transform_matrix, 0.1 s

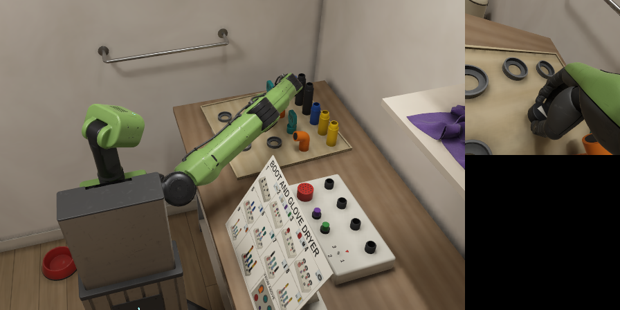R 494 -563 56, 6 0 -100, 73 68 4, 27, tips 15 26 124, 24 68 125, 6 68 125, -10 40 64. Base. Camera -895 -79 1187, 72 -19 -67, -27 -96 -2
matrix: -0.682 0.729 0.055 0.494 0.730 0.683 0.004 -0.563 -0.035 0.043 -0.998 0.056; gripper: 0.027; thumb: 0.015 0.026 0.124; index: 0.024 0.068 0.125; middle: 0.006 0.068 0.125; ring: -0.010 0.040 0.064
base: 0.000 0.000 0.000

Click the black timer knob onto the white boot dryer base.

matrix: -0.778 0.627 0.042 0.497 0.628 0.778 0.012 -0.536 -0.025 0.036 -0.999 0.079; gripper: 0.012; thumb: 0.016 0.035 0.122; index: 0.023 0.063 0.125; middle: 0.006 0.062 0.123; ring: -0.010 0.041 0.061
